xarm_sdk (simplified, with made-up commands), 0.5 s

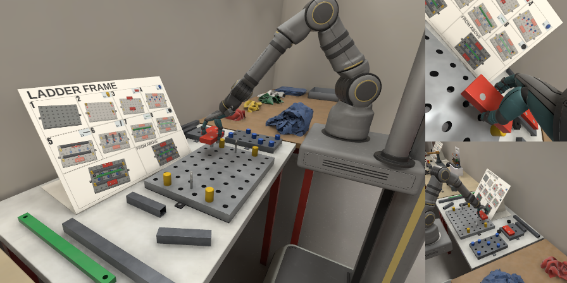R 508 149 74, 0 0 -100, 100 0 0, 44, tips 13 10 105, 21 67 105, 6 67 105. Base. Camera 89 883 388, 46 -81 -37, -86 -50 3
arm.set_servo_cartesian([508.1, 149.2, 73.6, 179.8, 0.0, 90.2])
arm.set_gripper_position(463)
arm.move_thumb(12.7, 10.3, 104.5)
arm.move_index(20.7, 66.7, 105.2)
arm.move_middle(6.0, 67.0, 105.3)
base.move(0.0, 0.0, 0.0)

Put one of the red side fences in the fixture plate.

arm.set_servo_cartesian([382.2, 219.3, 68.7, 180.0, 0.0, 90.0])
arm.set_gripper_position(308)
arm.move_thumb(16.7, 41.3, 96.5)
arm.move_index(19.0, 50.2, 102.2)
arm.move_middle(4.8, 51.3, 100.7)
base.move(0.1, -0.1, 0.0)
